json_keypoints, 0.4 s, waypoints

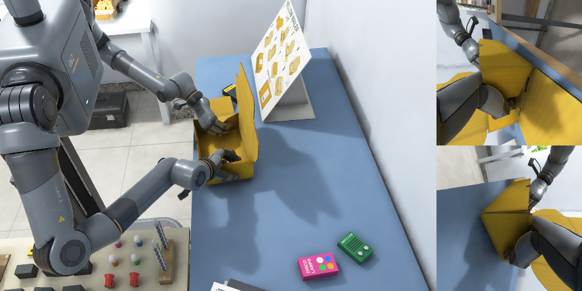R 475 -62 39, 71 6 -71, -6 100 2, 9, tips 14 34 122, 25 59 123, 6 59 122, -14 61 121. L 459 146 24, 75 2 -66, -3 100 -1, 0, tips 18 -40 122, 24 -56 125, 6 -50 124, -13 -48 119. Base. Camera 458 -790 932, -2 69 -72, 100 -5 -8
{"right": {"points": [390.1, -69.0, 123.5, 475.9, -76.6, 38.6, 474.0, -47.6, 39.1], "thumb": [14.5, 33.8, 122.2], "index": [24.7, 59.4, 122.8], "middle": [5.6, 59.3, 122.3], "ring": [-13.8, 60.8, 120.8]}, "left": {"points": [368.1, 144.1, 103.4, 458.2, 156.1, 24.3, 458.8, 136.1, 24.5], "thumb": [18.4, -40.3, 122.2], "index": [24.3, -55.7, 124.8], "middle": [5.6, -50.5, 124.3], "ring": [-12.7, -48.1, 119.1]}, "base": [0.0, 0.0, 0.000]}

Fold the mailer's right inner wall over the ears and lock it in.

{"right": {"points": [389.5, -66.5, 124.9, 475.5, -68.5, 40.7, 474.1, -48.6, 41.1], "thumb": [19.9, 63.4, 108.6], "index": [23.9, 47.0, 117.2], "middle": [5.6, 53.5, 119.6], "ring": [-13.9, 60.3, 120.7]}, "left": {"points": [368.3, 143.7, 100.8, 458.3, 155.4, 21.7, 458.8, 135.4, 21.8], "thumb": [20.4, -70.3, 107.2], "index": [22.3, -34.7, 114.8], "middle": [5.6, -41.4, 119.0], "ring": [-12.9, -47.9, 119.0]}}
